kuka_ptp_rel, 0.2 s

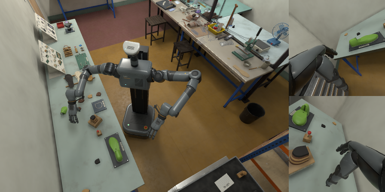R joints -24 64 25 126 66 -66 7, 453 -447 952, 0 -1 -100, 99 16 0, 96, tips 17 -11 123, 29 103 124, 6 104 125, -18 104 121. L joints 53 106 -60 122 -87 29 -170, 504 232 1014, 16 -7 -98, -89 42 -17, 96, tips 17 13 122, 29 -106 123, 6 -107 125, -18 -107 121. Torso joints 644. Base. Camera 1005 244 2168, -58 -10 -81, -17 99 0

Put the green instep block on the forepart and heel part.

R: PTP_REL {A1 -4.01, A2 -3.30, A3 3.87, A4 -0.14, A5 -7.23, A6 -1.46, A7 9.40}
L: PTP_REL {A1 0.01, A2 -0.05, A3 0.01, A4 -0.02, A5 -0.05, A6 0.04, A7 0.04}
